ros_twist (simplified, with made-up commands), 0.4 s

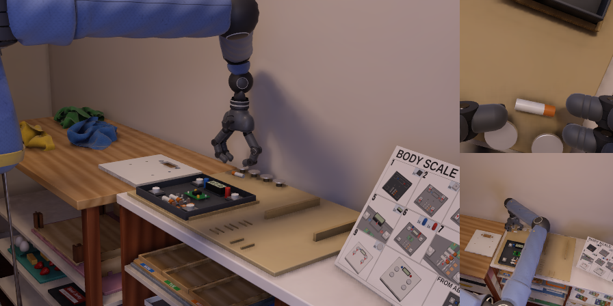R 908 54 62, -2 3 -100, -27 96 3, 50, tips 0 -37 160, 15 36 162, -15 35 162. Base. Camera -240 -1405 588, 59 77 -26, 80 -61 2

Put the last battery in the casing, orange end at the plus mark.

twist: {linear: {x: 0.002, y: -0.001, z: -0.003}, angular: {x: -0.01, y: 0.01, z: -0.01}}
gripper: {position: 0.050}
thumb: {thumb_x: 0.000, thumb_y: 0.000, thumb_z: 0.000}
index: {index_x: 0.000, index_y: 0.000, index_z: 0.000}
middle: {middle_x: 0.000, middle_y: 0.000, middle_z: 0.000}
cmd_vel: {linear: {x: 0.000, y: 0.000}, angular: {z: 0.000}}
